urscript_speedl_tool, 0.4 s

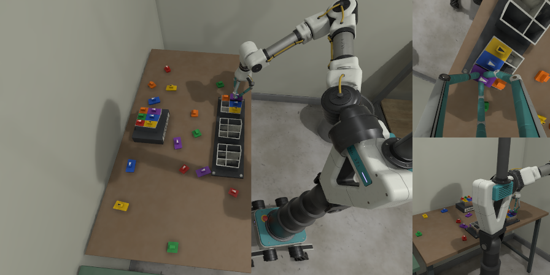R 178 992 849, -5 100 0, -99 -5 10, 10, tips 0 -10 198, 10 6 199, -11 6 199. Base. Camera 1946, 0 86 50, 100 0 0

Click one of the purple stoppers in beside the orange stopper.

speedl(in_tool([0.000, 0.005, 0.002, 0.00, -0.02, 0.00]), a=5)
rq_move(254)
set_thumb([0.000, 0.000, 0.000])
set_index([0.000, 0.000, 0.000])
set_middle([0.002, 0.002, 0.000])
set_base([0.000, 0.000, 0.000])
